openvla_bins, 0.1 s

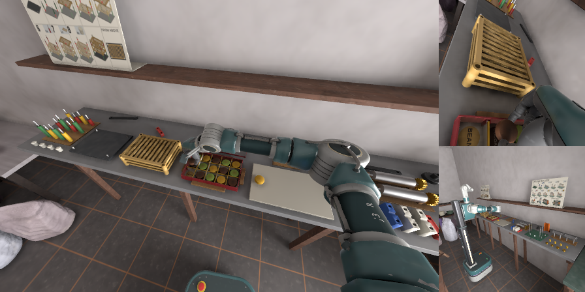R -116 58 631, -5 66 75, -74 -53 42, 16, tips 15 25 124, 15 68 125, 7 45 65, -10 42 58, -22 41 53. Base. Head 9 46. Camera 543, 0 -70 -72

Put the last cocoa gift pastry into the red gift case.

127 129 129 128 128 128 4 128 128 128 128 128 128 128 128 128 128 128 128 128 128 128 128 128 128 128 128
